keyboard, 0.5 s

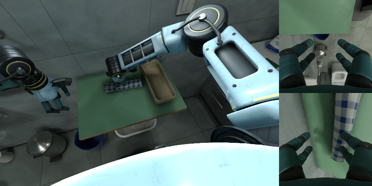R -113 531 428, -10 87 48, 18 49 -85, 65, tips 19 -41 131, 19 41 131, -19 41 131, -19 -41 131. L -318 439 220, 0 100 0, 27 0 -96, 52, tips 19 34 131, 19 -34 131, -19 -34 131, -19 34 131. Base. Camera 1461, 0 86 52, 100 0 0

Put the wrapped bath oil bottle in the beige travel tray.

R> d3 f22 s15 k13 l2 L> x1
